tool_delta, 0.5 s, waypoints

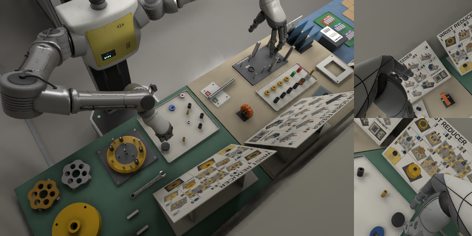R -22 910 401, -1 100 0, 77 1 -63, 16, tips 15 28 134, 17 73 136, 7 46 80, -11 43 71. L 335 621 655, 0 100 0, -60 0 80, 104, tips 9 10 133, 25 -112 135, 7 -113 135, -11 -113 131. Base. Camera 1025, 4 88 46, 100 -4 0

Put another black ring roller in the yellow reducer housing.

R660570512499500534501t500500500i500500500m500500500r500500499 L500501499500500500500 B500500500
